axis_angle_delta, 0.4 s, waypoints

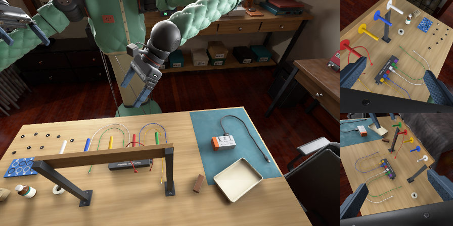R 631 -283 1298, 61 48 -63, 79 -46 41, 110. L 845 9 1177, 18 -65 -74, -97 -26 0, 106. Camera 1277 30 1533, -65 17 -74, 26 96 -1

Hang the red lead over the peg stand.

right position: 0.0 0.0 0.0; rotation: -0.93 0.18 -0.33 0.1
left position: -1.1 0.3 0.2; rotation: -0.59 0.70 0.41 0.4; gripper: 11.0
